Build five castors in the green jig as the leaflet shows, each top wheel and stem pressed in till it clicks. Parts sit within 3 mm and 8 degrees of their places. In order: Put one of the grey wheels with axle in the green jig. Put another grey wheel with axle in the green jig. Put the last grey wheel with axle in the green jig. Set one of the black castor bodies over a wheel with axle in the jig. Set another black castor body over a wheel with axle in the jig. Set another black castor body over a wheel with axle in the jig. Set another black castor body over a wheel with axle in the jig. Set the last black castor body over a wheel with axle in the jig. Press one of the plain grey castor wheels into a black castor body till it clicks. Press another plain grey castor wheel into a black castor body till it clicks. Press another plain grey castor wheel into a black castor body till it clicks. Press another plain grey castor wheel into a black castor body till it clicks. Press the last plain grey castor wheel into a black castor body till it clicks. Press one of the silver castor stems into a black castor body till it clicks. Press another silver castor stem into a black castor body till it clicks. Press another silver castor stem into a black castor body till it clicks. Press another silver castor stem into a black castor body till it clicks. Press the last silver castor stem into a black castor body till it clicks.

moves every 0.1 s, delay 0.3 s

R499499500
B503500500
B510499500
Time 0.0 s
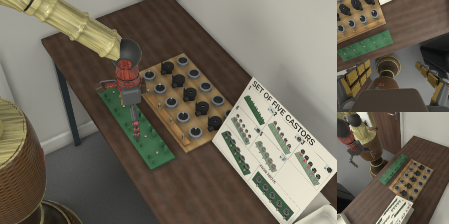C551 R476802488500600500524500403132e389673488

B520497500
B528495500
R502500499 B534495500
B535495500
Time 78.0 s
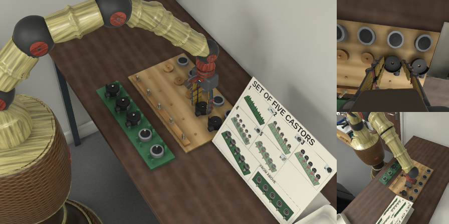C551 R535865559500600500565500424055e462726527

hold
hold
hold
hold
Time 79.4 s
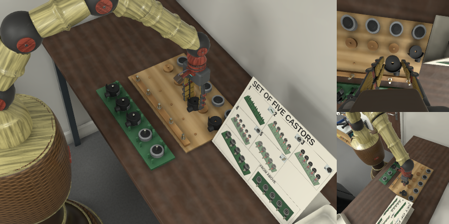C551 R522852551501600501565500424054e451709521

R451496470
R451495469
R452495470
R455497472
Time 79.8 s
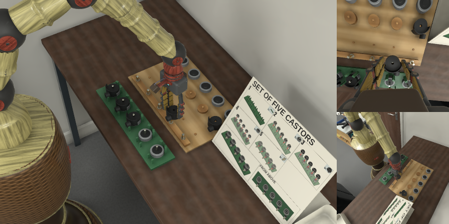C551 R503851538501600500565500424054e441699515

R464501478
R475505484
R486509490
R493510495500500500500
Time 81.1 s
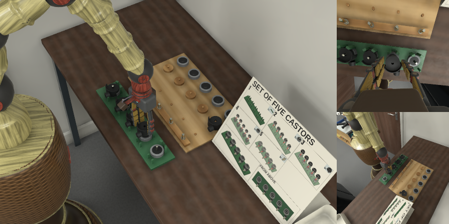C551 R481855525500600500565500424054e434695510

R499512499
R498511499
R499507499
R499503499
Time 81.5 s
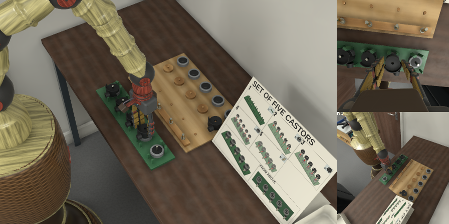C551 R481860525499600500565500424054e437698510

hold
hold
hold
R499499499500500500510
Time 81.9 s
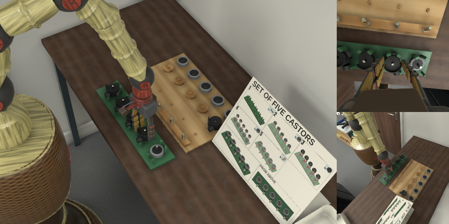C551 R481863525500600500565500424054e438699511

hold
Re508498504
R499498499500500500500
hold
R499498499
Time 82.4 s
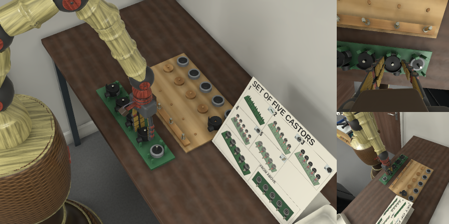C551 R481863525500600500565500424054e439699511

hold
hold
hold
R500493499
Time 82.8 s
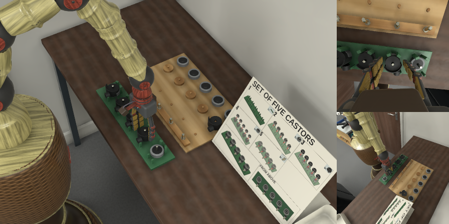C551 R481863525500600500565500424064e439699511

R501486499500500500503
R508476501
R518471503
R536477507
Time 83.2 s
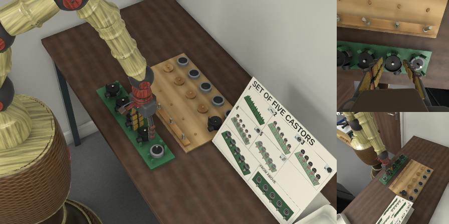C551 R481861525500600500565500424064e438697511

R549489510
R557499512
R559500513
R557499512
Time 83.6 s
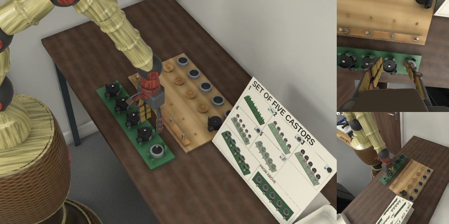C551 R494852528500600500565500424067e439696511

R557498512
R556498512
R557499512501500498500
R554499511
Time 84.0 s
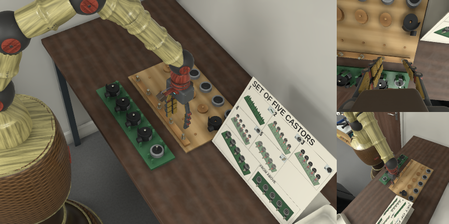C551 R518853534499600499565500424067e451706513

R548500509
R535503507
R522508504
R510510502
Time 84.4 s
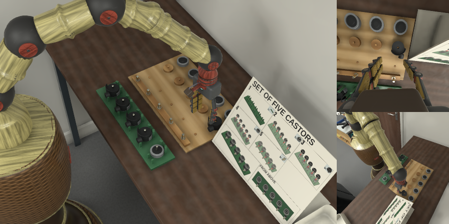C551 R538853538499600500565501424067e459715515

R504509500
R500505499
R500501499
R499499499
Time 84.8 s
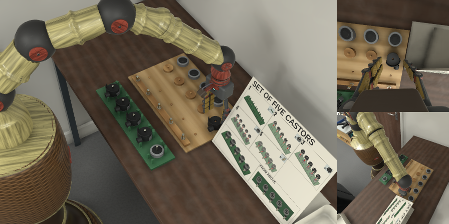C551 R546857540500600500565500424067e466724517

hold
hold
R499506499
R499514499
R498518499500499500500
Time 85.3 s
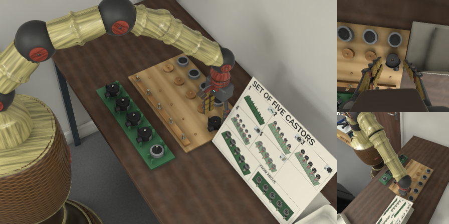C551 R546858540500600500565500424067e466724517

R499514499
R499507499
hold
hold
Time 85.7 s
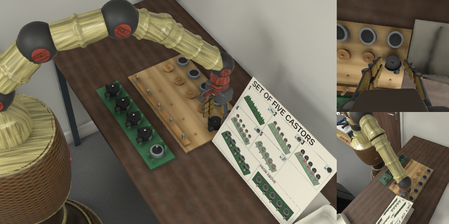C551 R546864541500600500566500425067e468728517

R499498499500500500460
R499499499500500500460
R499499499500500500460
hold
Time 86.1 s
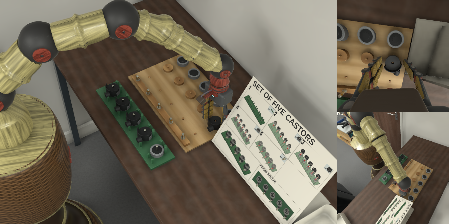C551 R546865540500600500566500425067e468729517

hold
R500498499500500500460
R500498499500500500460
R499498499500500500490
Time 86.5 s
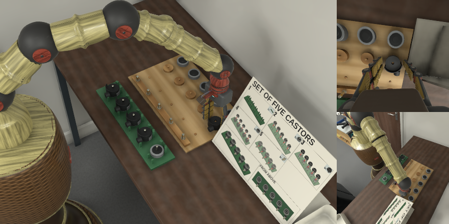C551 R546865540500600500566500425063e468729517

R499498499500500500490
R499498499500500500490
hold
hold
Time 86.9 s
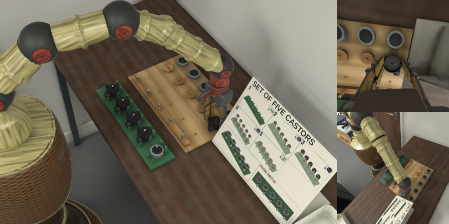C551 R546865540500600500566500425054e468729517

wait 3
R499493499
R499486498
R497474497
R491467494
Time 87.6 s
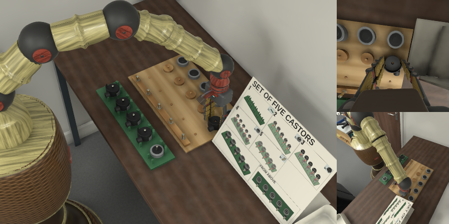C551 R546865540500600500566500425054e468729517

R478469486
R463478477
R453488471
R451493470
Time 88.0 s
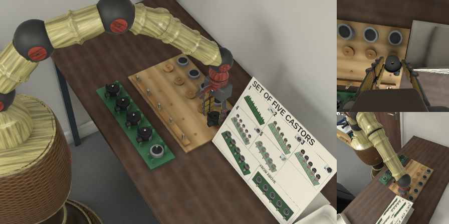C551 R543854538501600500566499425054e463719515

R450496469500500501500
R451497469
R451496469
R451496469
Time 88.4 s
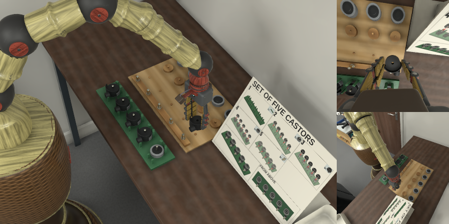C551 R524851526501600500566499425054e452706509

R452495471
R455497472
R464501478
R474506484
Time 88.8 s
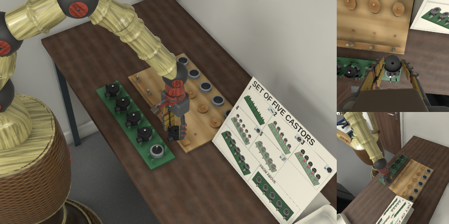C551 R504850514501600500566500425054e442697502

R486509491
R494510496
R498507498
hold
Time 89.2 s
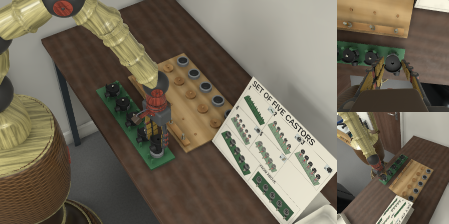C551 R493852508500600500566500425054e438694499

R499499499
hold
R499499500
hold
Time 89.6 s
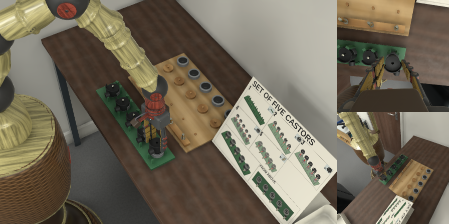C551 R493855507500600500566500425054e439696499

hold
hold
R499501499500501500500
R499503499500502500500
R499506499
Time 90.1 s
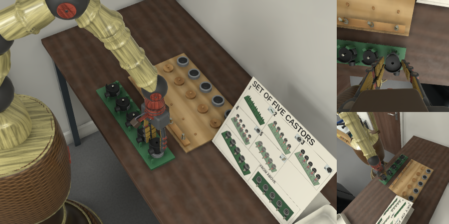C551 R493855507500600500566500425054e439696499

R499508499
R499511499
R499512499
R499510499
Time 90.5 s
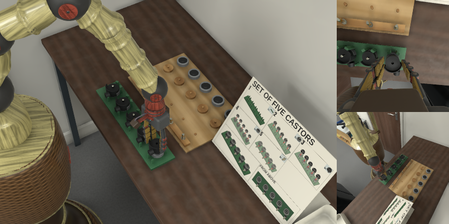C551 R493857507500600500564500424054e441698500

R499507499
R499503499
hold
hold
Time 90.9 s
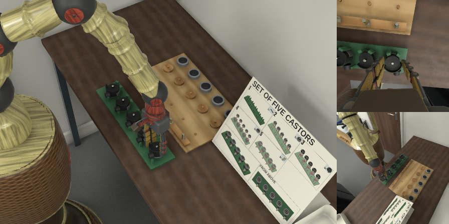C551 R493862507500600500564500424054e444701500

R499498500500500500510
hold
hold
hold
hold
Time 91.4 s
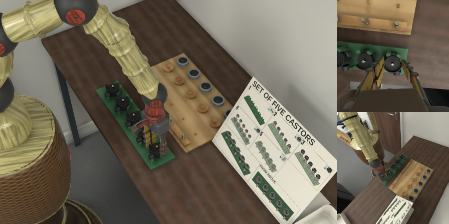C551 R493863507500600500564500424054e444701500

hold
hold
R499499499
hold
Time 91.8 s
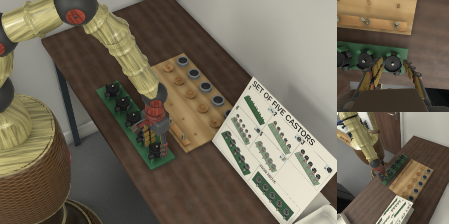C551 R493863507500600500564500424064e444701500

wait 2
R499493499
R500486501
R501476507
R503471516500500500497
R506478533500501500500
R510489548500502501500
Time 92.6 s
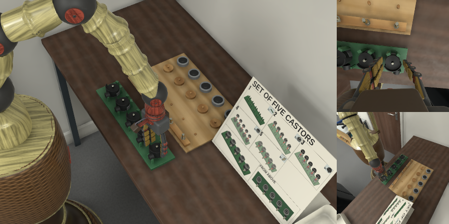C551 R493860507500600500564500424064e441698500

R512499556500502501500
R513500557500502500500
R511501557501502500500
R511499557501502500500
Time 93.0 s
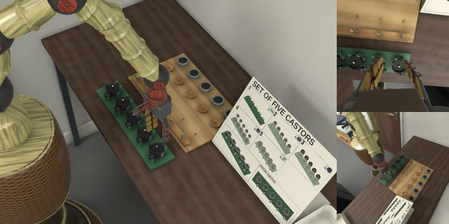C551 R495853522500600499563500422061e440697509

R511500556501502500500
R512500556501502499500
R512501556501502500500
R512500557501502500500
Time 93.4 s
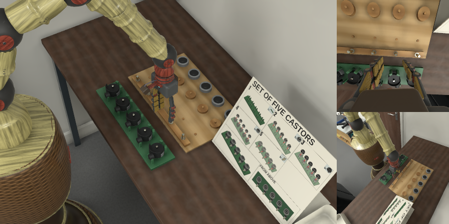C551 R500853545500600499561499421061e442702522

R512500557502502500500
R511500556502502499500
R511500555501502499500
R512499556501502499500
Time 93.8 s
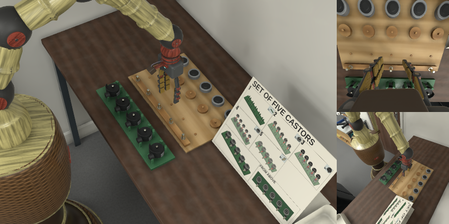C551 R506854569500600499558499419061e445709534

R512499556501502500500
R512500556501502500500
R511500555501502500500
R511500552501502499500
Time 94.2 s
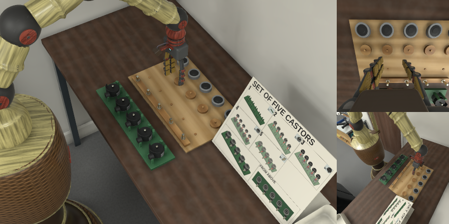C551 R510854592500600499556499417061e447718546

R509501544501502499500
R506504533
R504508520502501499500
R502511509
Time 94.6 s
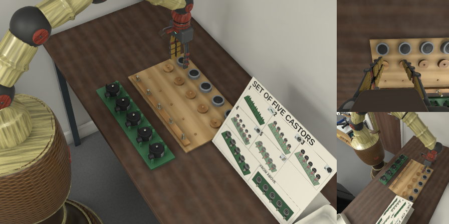C551 R515855612499600499554499416061e448728554

R500512502
R499511499
R499506499
hold
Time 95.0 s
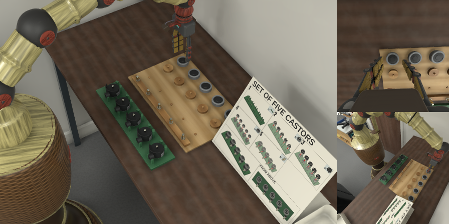C551 R517858622500600500553500415061e450736560

hold
R499497498500500500500
hold
R499498499
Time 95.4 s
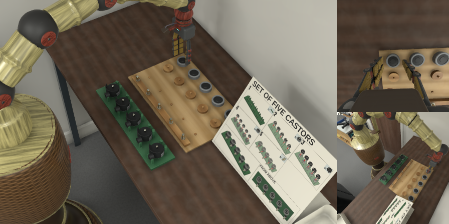C551 R517862623500600500553500415061e450738560

R499501499
R499504498
R499506497
R499506498
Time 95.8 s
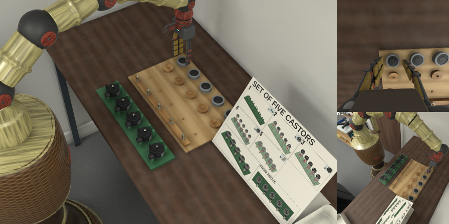C551 R517862623500600500553500415061e450739560

R499504499
R499501499
hold
R499498498501500499460
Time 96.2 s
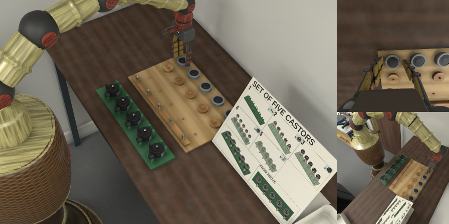C551 R517865622500600500553500415061e451741561

R499497498501500500460
R499497499500500500460
hold
hold
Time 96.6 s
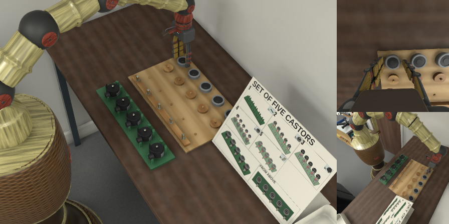C551 R517866622500600501553500415061e450740560

R499498498500500500460
R499498498500500500460
R499498498500500500490
R499498499500500500490
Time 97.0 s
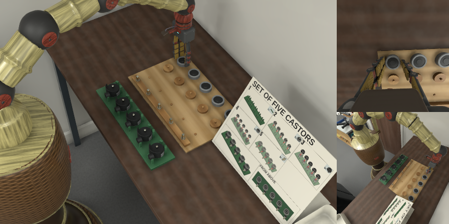C551 R517865622500600500553500415048e451741561

R499498499501500500490
hold
hold
hold
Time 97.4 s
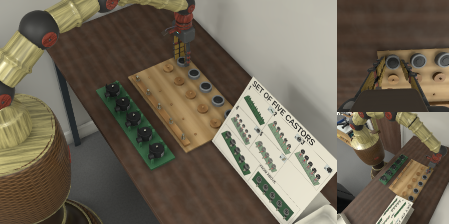C551 R517865622500600500553500415048e451741561

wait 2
R499492499
R498485498
R494472496
R486466491
R472469483
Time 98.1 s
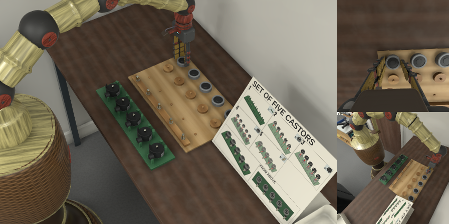C551 R517864622500600501553501415047e450739560

R457481473499500500500
R449490468
R448492468
R449493468
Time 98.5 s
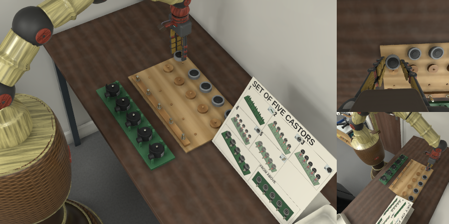C551 R509854618501600501553501415047e443723555

R449494468
R448494468
R448494467
R448493467
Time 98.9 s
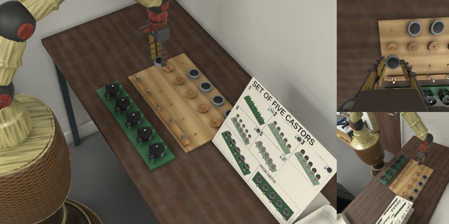C551 R489851605502600501553500415047e432708549

R449493468
R450493469
R453495471
R461499476
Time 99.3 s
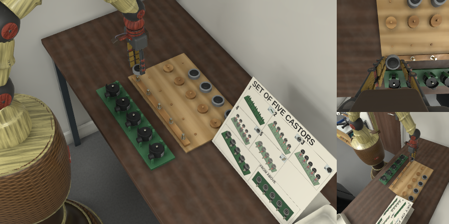C551 R468849592502600501553500415047e421697542

R472504482
R485509490
R494511495
R498508498
